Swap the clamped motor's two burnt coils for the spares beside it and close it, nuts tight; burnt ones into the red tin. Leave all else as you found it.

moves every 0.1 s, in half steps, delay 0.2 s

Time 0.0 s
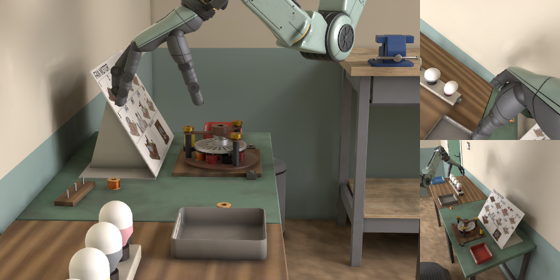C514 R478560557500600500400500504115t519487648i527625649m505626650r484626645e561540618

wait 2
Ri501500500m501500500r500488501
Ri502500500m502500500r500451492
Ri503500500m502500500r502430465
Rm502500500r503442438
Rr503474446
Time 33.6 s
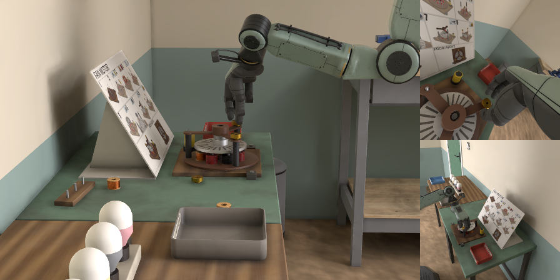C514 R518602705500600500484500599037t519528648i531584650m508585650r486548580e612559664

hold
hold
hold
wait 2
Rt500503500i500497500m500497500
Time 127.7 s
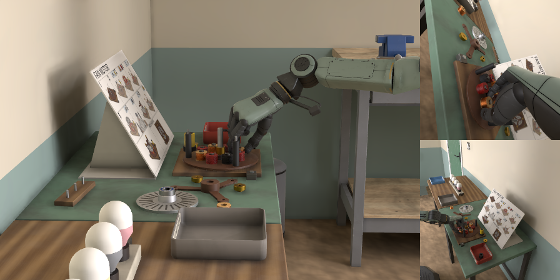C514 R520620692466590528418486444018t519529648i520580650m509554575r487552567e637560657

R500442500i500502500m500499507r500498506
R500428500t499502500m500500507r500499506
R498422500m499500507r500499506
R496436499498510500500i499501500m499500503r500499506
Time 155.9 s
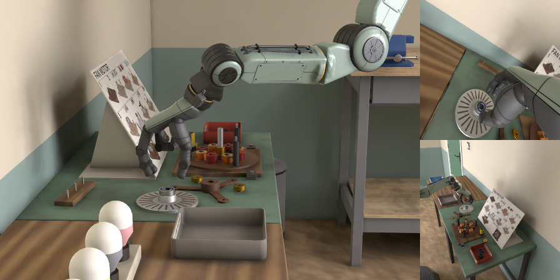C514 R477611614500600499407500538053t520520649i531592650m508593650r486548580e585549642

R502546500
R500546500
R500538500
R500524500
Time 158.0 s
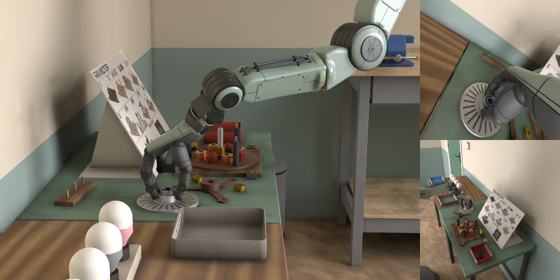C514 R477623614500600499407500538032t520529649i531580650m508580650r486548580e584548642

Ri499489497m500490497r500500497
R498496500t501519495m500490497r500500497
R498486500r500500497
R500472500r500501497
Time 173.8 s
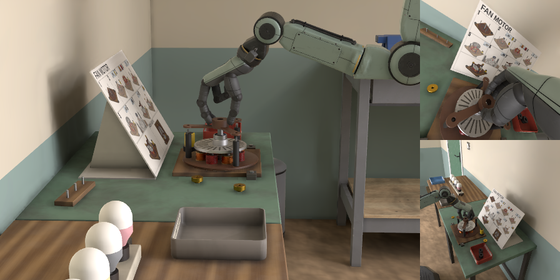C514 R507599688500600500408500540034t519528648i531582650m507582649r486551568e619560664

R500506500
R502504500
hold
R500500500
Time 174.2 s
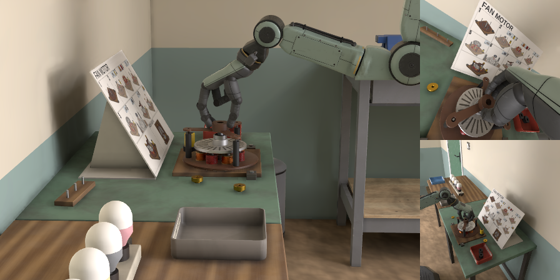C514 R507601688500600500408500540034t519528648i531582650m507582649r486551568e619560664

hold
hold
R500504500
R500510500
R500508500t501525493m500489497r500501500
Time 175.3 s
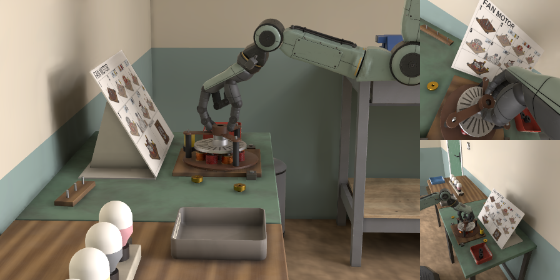C514 R507603688500600500408500540035t519528648i531582650m508582650r486552568e620560663

hold
Rt499500500i500501500m500501500
Ri500501500m500501500
Rt500496500i500505500m500506500r500500501
Rt501494500i500507500m500508500r500498505
Rt501495500m500506500r500497508
Rt501498500r500497508
Rr500499506
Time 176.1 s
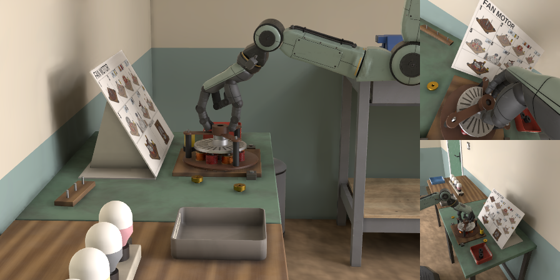C514 R507603688500600500408500540046t519523649i531588650m508589650r486551569e620560663

Rt500501500r500500504
hold
hold
hold
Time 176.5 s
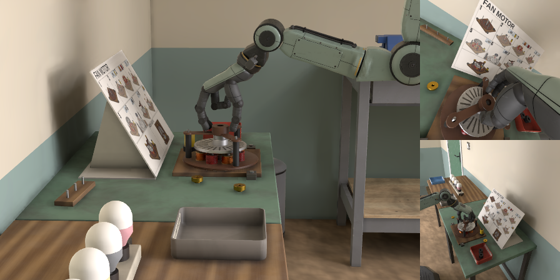C514 R507603688500600500408500540051t519521648i531591650m508591650r486548578e620560663

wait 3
R500494500
R500482500
R502472498
R501466494500498500500
R504470479500492500500
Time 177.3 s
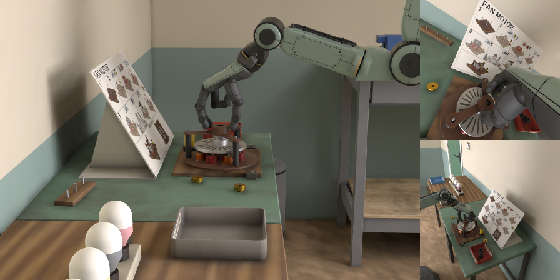C514 R507601688500600500408500540050t519522649i531591650m508591650r486548579e619560663

R509482457500484498500
R515494427500476498500
R519498398498466500500
R522500378498458500500
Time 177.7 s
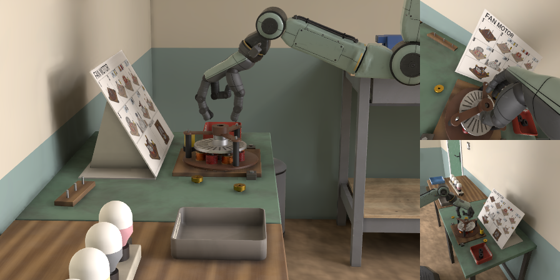C514 R508595683500600500406500534050t519522649i531591650m508591650r486548579e620560663

R525500372500456500500
R524504374500456500500
R523514380498458498500
R517536402496466499500
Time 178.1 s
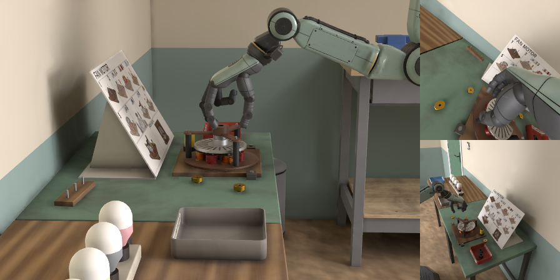C514 R513595657500600501400500505050t519522649i531591650m508591650r486548579e626561662

R513566436498478498500
R507576466498488500500
R503564487
R502542500
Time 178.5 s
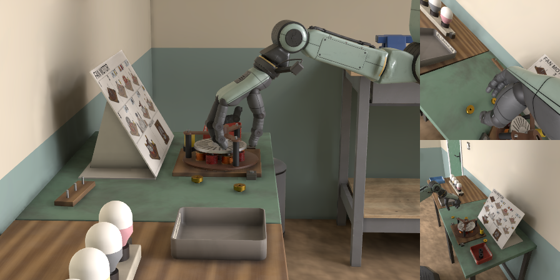C514 R517603636500600501402501480050t519522649i531591650m508591650r486548579e628561662

R498518502498500500500
hold
R500500500
R500500500
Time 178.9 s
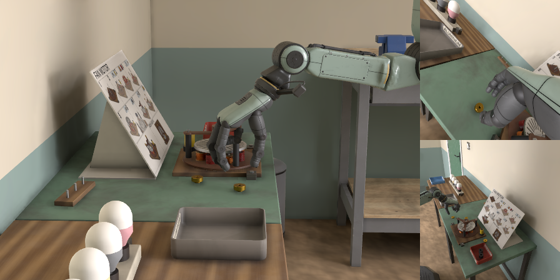C514 R517613635500600500403500478050t519522649i531591650m508591650r486548579e630561662

hold
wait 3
R500518500t500503500i500496500m501496500
R502534502t500505500i500495500m501495500
R502544502i500495500m500495500
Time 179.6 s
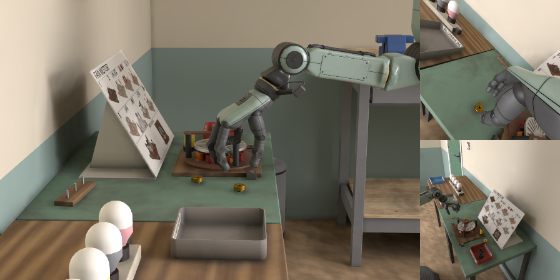C514 R517613635500600500403500478050t519522649i531591650m508591650r486548579e630561662

R500546500t500504500i500496500m500496500
R500538500t500505499m500497499
R500526500t500499500m500499500
R500512500t500501500i500499500m500499500
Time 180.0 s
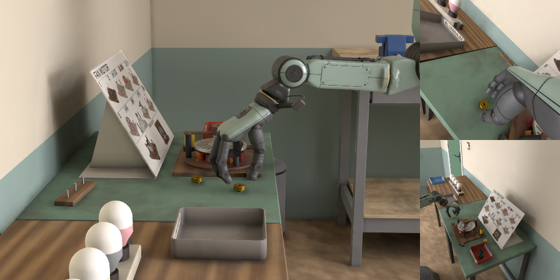C514 R517622635500600500403500478039t519527649i531585650m508585650r486548579e630561662

Rt500499500i499500500m500500501
hold
Ri500501500
Ri500498500m500497499
Rt500504500i500495500m500494499
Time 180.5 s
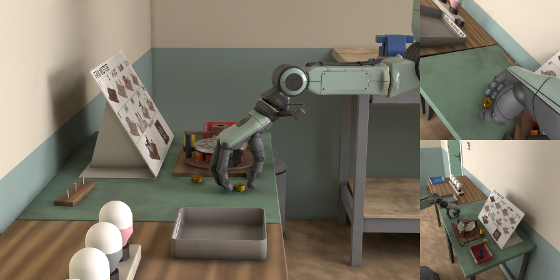C514 R517625635500600500403500478037t519528648i530584650m508584650r486548579e630561662

Ri500495500m500494500
Ri500495500m500495500
Rt500503501i500495500m500495500
Ri500495500m500495500
Rt500504500i500495500m500495500
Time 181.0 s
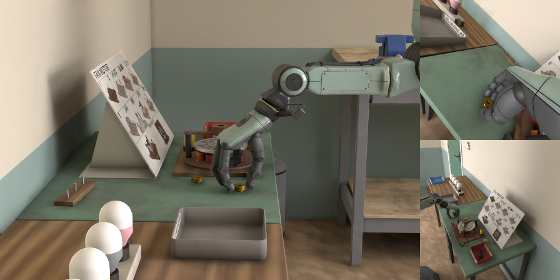C514 R517625635500600500403500478027t520531648i530579650m508578650r486548579e630561662

Rt500506500i500494500m500495500
Rt500505499i500498499m500498499
Rt501512497i499496498m500496498r500500498
Rt502519494i499493497m499493496r500500496
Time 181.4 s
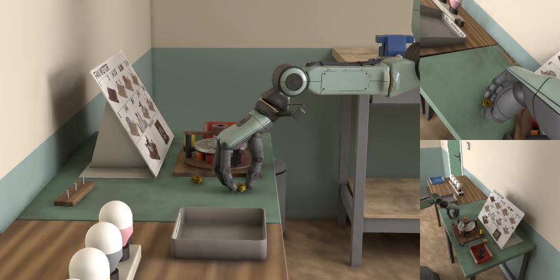C514 R517625635500600500403500478020t520533649i531573651m508572650r486548579e630561662

Rt502519494i499491497m499491496
R500500500t501519495i498489497m499490496r500500497
Rt501518495i498489497r500500497
R500498500r500501497
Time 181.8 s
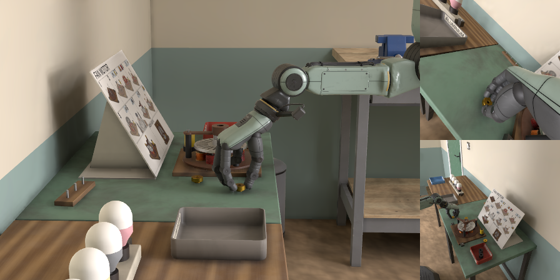C514 R517625635500600500403500478017t520537648i531573650m508572650r486548576e630561662

R500488500r500501497
R500474500r500501497
R500456500
R500436500r500501497
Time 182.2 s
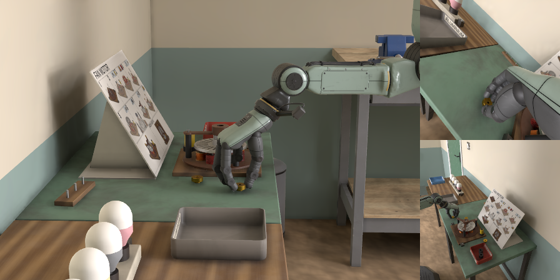C514 R517624635500600500403500478017t520536649i531572650m508572650r486549572e630561662

R501416504500498500500
R501404512500494498500
R498416535500480498500r500501499
R496436558500468500500
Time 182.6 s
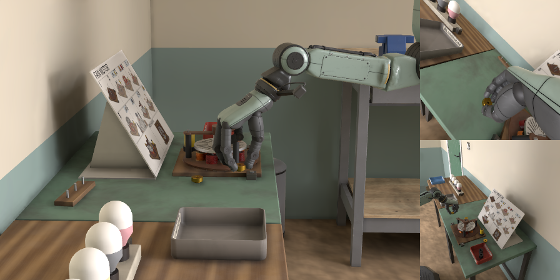C514 R517610635499600500403499477017t520536649i531572650m508572650r486550569e630561662

R497460572500460500500
R497482580502456498500
R496494583502454498500
R498498582500454500500
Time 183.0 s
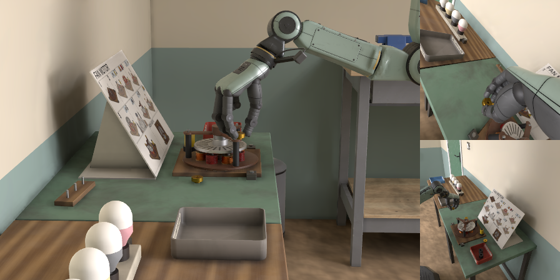C514 R517596646499600500410499457017t520536649i531572650m508572650r486551568e626561662

R499500578500458500500
R499508562500468498500
R499516541502478498500
R498522521502488498500
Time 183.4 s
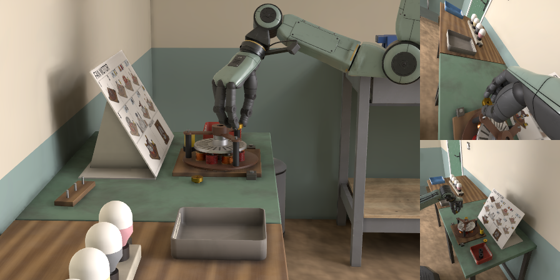C514 R517595664499600500430499429017t520536649i531572650m508572650r486551568e615560666

R499522506
R502514500
hold
hold
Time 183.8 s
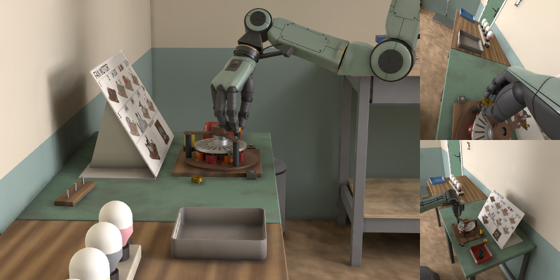C514 R517600670501600500438500422017t520536649i531572650m508572650r486551568e611559668

hold
hold
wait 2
R498504498
R495506497
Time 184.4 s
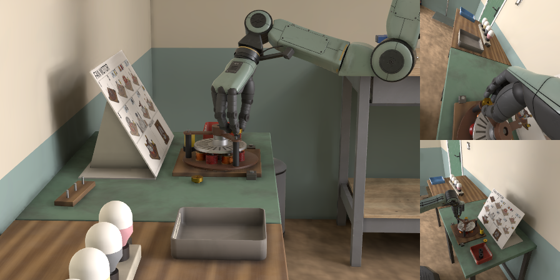C514 R517600670501600500438500422017t520536649i531572650m508572650r486551568e611559668

R496508499
R500508500
R502506500t500519494
R502506500500504502500
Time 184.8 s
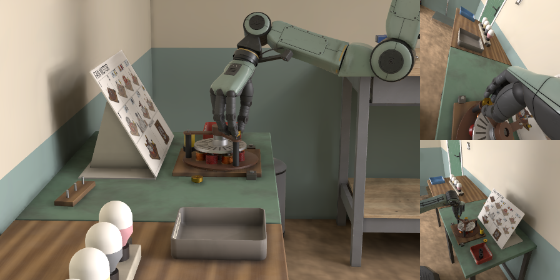C514 R516601669501600500438500422017t520536649i531572650m508572650r486551568e610559668

R500506500500524500500
R500506500500544500500
R502506500500552500500
R502504500500550500500
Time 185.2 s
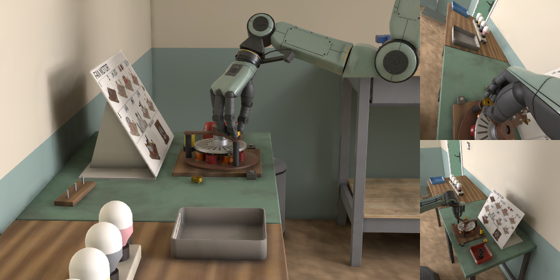C514 R516602669500600500425500434016t518536648i531572650m507572650r486551568e615560666

R502504500500532500500
hold
R498502500
Rt503519495
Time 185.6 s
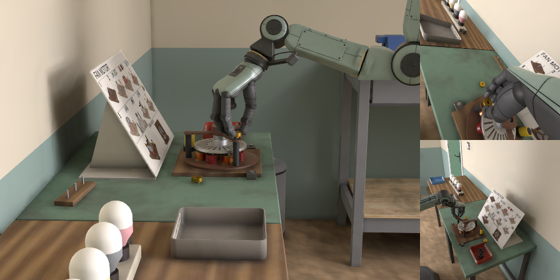C514 R516602669500600500411500454016t518536648i531572650m507572650r486551568e621561664

Rt502515496i498493497m500494497
Rt501505499i499498499m500498499
Rt499500500i500501500m500501500
hold
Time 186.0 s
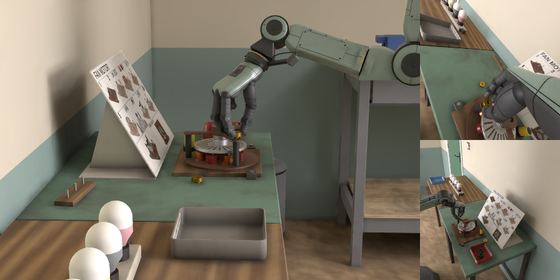C514 R516602669500600500411500454017t518535649i531572650m507571649r486551568e622561664

Rt500500499i500501500m500501500
Rt500500499i500501500m500501500
Rt500498500i500503500m500503500
Rt500494500i500509500m500510500r500499503
Rt501493500i500509500r500498507
Rt501496500i500506500r500497508
R501500504t501500500i500501500m501502500r500499507
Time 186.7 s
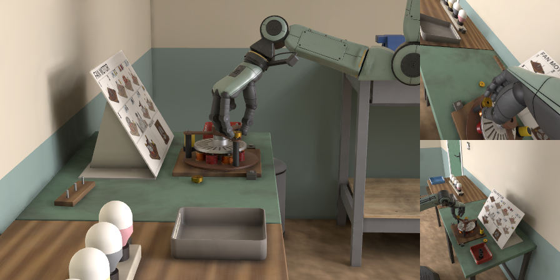C514 R516602669500600500411500454027t518531649i531577650m507577649r486551568e622561664

R504504528t500503500r500499505
R502506547
R479504525
R462502484
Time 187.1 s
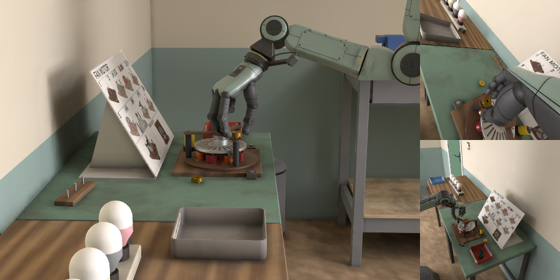C514 R516603672500600500411500454035t519528648i531583650m508583649r486549578e621561664

R489500441
R530498422r500500501
R555498453t504503500
R554498504t508508500
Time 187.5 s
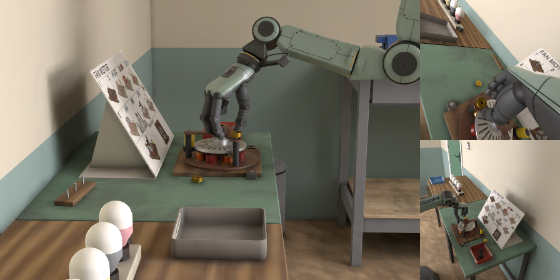C514 R512603670501600500411500454036t515527649i531583650m508583649r486548579e618560665

R514500556t502502500
R468502579
R444504551m498493499
R447502499i498495499m499496500
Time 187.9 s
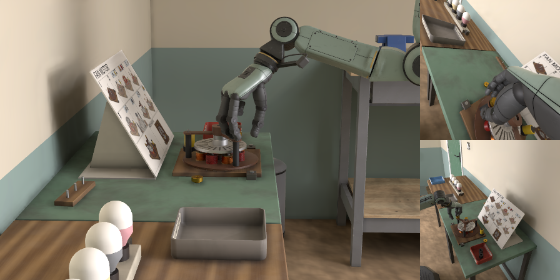C514 R521602668499600500412499453037t520530649i531582650m510589651r486548580e626561662

R490498443m500499500
R533498419
R557498453
R552500505t506507499
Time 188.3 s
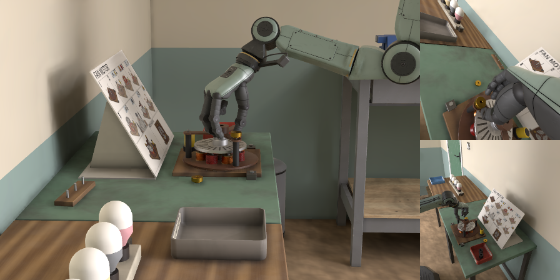C514 R512603670501600500411500454035t516528649i531583650m508582650r486548580e618560665

R510502557t501502500
R466502579
R445504549
R450500497
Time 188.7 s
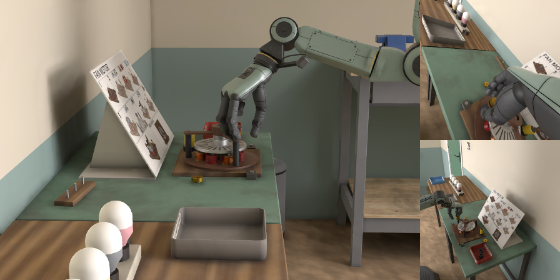C514 R521603669499600500412499453036t520530648i530582650m509589651r486548580e626561662

R490498443
R531498419
R555498453
R552500505t506507499
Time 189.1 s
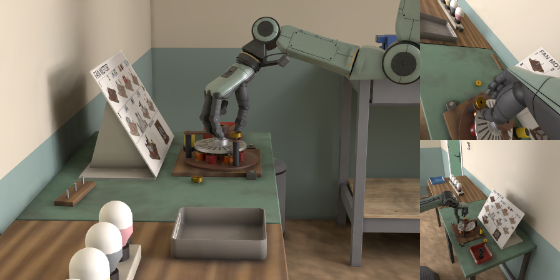C514 R512603670501600500411500454036t516528649i530583650m508583650r486548580e618560665

R512502557t501502500
R466502579
R445502549
R448502497
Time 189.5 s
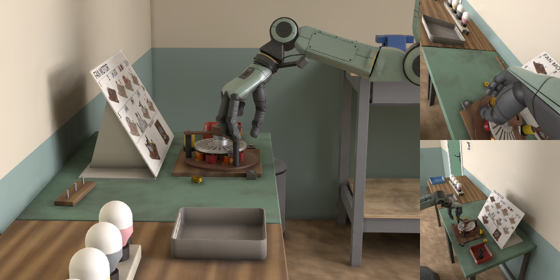C514 R521603669499600500412499453037t520530649i530583650m509589651r486548580e626561662

R488500443
R532498421
R557498453
R552498503t507507499
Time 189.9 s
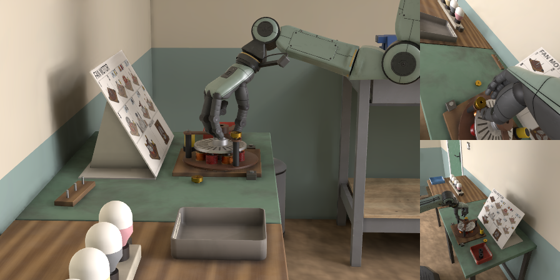C514 R512603670501600500411500454035t516528649i530583650m508583650r486548580e618560665

R510500555t502502499
R468502579
R445504549t499499500
R448502497
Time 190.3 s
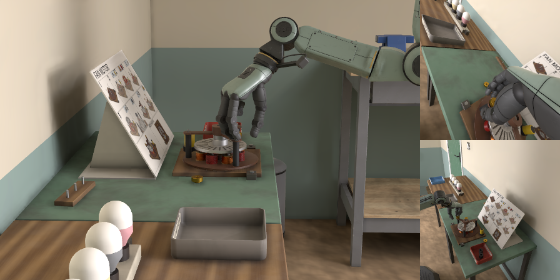C514 R521603668499600500412499453036t520530648i530583650m509589651r486548580e626561662

R490498443
R532498421
R555498453t504502500
R552498505t506507500
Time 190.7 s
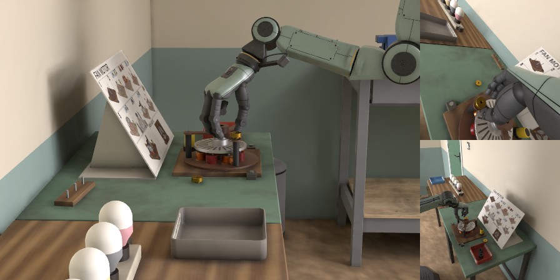C514 R512603670501600500411500454036t516527648i530583650m508583650r486548580e618560665

R510502557t501502500
R466502579
R445504549
R450502497
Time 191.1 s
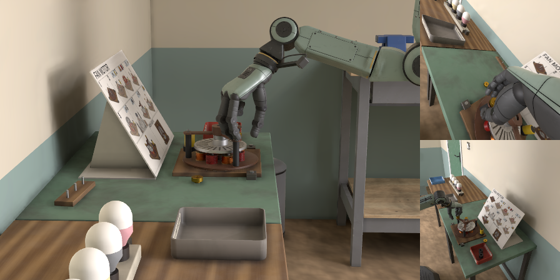C514 R519603671499600499412499453037t520530649i531585650m509588651r486548580e622561664

R490498443
R527496418
R530498440
R511500475t507508499
